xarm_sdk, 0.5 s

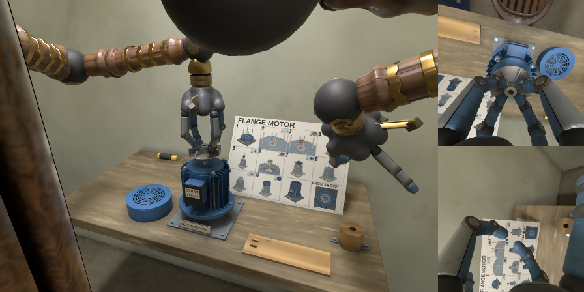R 580 -409 291, 77 -27 -57, -33 61 -72, 22, tips 0 -21 163, 146 0 158, 0 21 163, -146 0 157. L 536 11 255, 0 0 -100, -84 54 0, 26, tips 0 22 180, 23 -1 180, 0 -24 180, -23 -1 179. Base. Camera -138 -316 569, 85 35 -39, 37 -93 -2
right.set_servo_cartesian([579.8, -409.5, 290.6, -128.3, 22.4, -125.8])
right.set_gripper_position(97)
right.move_thumb(0.0, -21.1, 163.1)
right.move_index(145.6, 0.0, 157.6)
right.move_middle(-0.2, 20.7, 163.4)
right.move_ring(-145.6, 0.0, 157.3)
left.set_servo_cartesian([535.9, 11.1, 254.7, -179.8, -0.1, -122.6])
left.set_gripper_position(114)
left.move_thumb(0.0, 21.7, 179.6)
left.move_index(22.8, -1.0, 179.7)
left.move_middle(-0.4, -24.0, 179.5)
left.move_ring(-23.4, -0.7, 179.3)
base.move(0.0, 0.0, 0.0)

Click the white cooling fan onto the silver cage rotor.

right.set_servo_cartesian([580.1, -409.2, 290.5, -128.3, 22.4, -125.8])
right.move_index(144.9, 0.0, 158.2)
right.move_ring(-145.2, 0.0, 158.1)
left.set_servo_cartesian([535.9, 12.0, 237.0, -180.4, -0.1, -122.6])
left.set_gripper_position(50)
left.move_thumb(0.0, 12.7, 175.4)
left.move_index(10.4, -0.5, 173.9)
left.move_middle(-0.2, -11.9, 173.7)
left.move_ring(-11.6, -0.3, 173.7)
